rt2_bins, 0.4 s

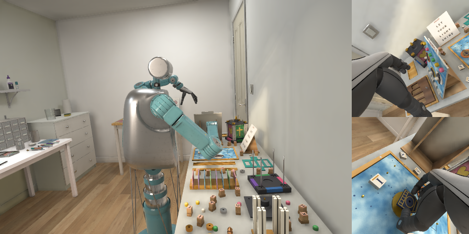R 407 89 22, 0 0 -100, 35 94 0, 23, tips 17 21 106, 17 73 108, 6 44 65. L 360 400 333, 0 0 -100, -99 17 0, 96, tips 15 12 123, 21 -106 124, 4 -106 125. Base. Camera -67 -1191 507, 19 97 -17, 98 -21 -8

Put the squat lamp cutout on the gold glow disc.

0 128 128 124 128 128 128 235 128 128 128 128 128 128 128 128 128 128 128 128 128 128 128 0 128 128 128 128 128 128 128 128 128 128 128 128
